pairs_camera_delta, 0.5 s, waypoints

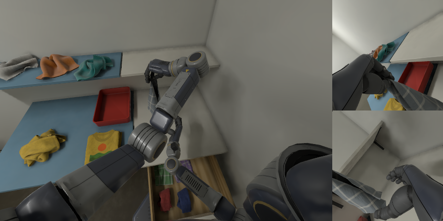R 6 47 679, -58 -65 50, 82 -46 35, 81, tips 15 -2 124, 21 91 125, 4 95 125, -13 96 122, -28 97 106. L -65 -149 587, -46 43 77, 75 66 8, 0, tips 14 -46 123, 23 -52 126, 3 -52 128, -13 -47 122, -27 -49 110. Base. Head -10 52. Camera 1491, 0 -61 -79

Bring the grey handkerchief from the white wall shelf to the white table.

R: position x=-18 y=-8 z=+7 rotation rx=-0.2 ry=+1.4 rz=+1.4 grip=-39 thumb thumb_x=+0 thumb_y=+22 thumb_z=+0 index index_x=+0 index_y=-16 index_z=+0 middle middle_x=+0 middle_y=-22 middle_z=+0 ring ring_x=+0 ring_y=-22 ring_z=+0 little little_x=+0 little_y=-22 little_z=+3 | L: position x=+0 y=+0 z=+0 thumb thumb_x=+6 thumb_y=-36 thumb_z=-23 index index_x=-4 index_y=+25 index_z=-13 middle middle_x=+2 middle_y=+17 middle_z=-10 ring ring_x=+0 ring_y=+0 ring_z=+0 little little_x=+0 little_y=-1 little_z=+0 | base forward=+0 left=+0 turn_left=+0.0
